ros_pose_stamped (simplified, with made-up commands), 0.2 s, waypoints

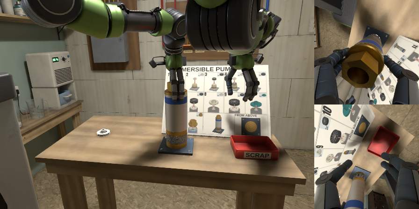R 584 -388 988, 0 0 -100, -85 -53 0, 67, tips 0 -43 145, 12 41 147, -12 41 147. L 533 -172 993, -20 -6 -98, 95 24 -21, 71, tips 0 44 145, 12 -44 147, -12 -44 147. Base. Camera -172 -237 1177, 94 18 -29, 17 -98 -4
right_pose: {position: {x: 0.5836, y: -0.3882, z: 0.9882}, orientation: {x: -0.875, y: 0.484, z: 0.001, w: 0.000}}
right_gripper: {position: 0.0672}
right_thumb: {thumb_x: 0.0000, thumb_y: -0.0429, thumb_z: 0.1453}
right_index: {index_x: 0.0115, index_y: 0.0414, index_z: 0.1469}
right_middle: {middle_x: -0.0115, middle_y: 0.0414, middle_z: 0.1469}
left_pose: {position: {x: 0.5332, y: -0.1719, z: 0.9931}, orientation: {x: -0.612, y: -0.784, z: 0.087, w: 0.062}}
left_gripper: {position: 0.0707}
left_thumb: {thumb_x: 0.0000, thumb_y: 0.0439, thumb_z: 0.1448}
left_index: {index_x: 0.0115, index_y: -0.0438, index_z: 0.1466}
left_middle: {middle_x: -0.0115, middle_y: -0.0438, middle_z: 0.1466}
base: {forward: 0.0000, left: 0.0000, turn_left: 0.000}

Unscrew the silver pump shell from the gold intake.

right_pose: {position: {x: 0.5841, y: -0.3875, z: 0.9890}, orientation: {x: -0.875, y: 0.484, z: 0.000, w: 0.000}}
right_gripper: {position: 0.0675}
right_thumb: {thumb_x: 0.0000, thumb_y: -0.0435, thumb_z: 0.1454}
right_index: {index_x: 0.0115, index_y: 0.0418, index_z: 0.1469}
right_middle: {middle_x: -0.0115, middle_y: 0.0418, middle_z: 0.1469}
left_pose: {position: {x: 0.5308, y: -0.1702, z: 0.9931}, orientation: {x: -0.117, y: -0.988, z: 0.102, w: 0.012}}
left_gripper: {position: 0.0567}
left_thumb: {thumb_x: 0.0000, thumb_y: 0.0158, thumb_z: 0.1402}
left_index: {index_x: 0.0115, index_y: -0.0209, index_z: 0.1436}
left_middle: {middle_x: -0.0115, middle_y: -0.0200, middle_z: 0.1436}
base: {forward: -0.0003, left: -0.0002, turn_left: 0.000}
